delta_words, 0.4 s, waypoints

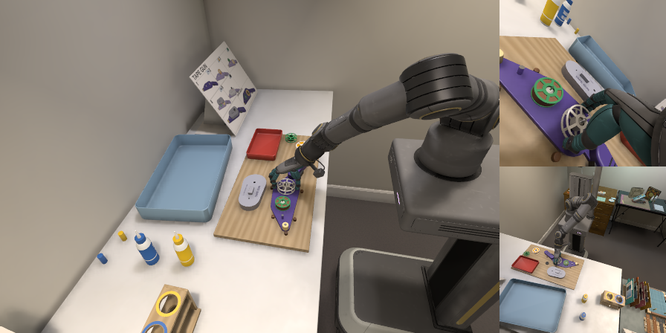R 59 626 621, 0 100 0, -97 0 24, 59, tips 13 6 105, 18 77 106, 3 78 105. Base. Camera 662, -6 65 76, 100 9 0

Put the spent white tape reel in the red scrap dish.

R down 1 close 3t500499499i500497499m500495500
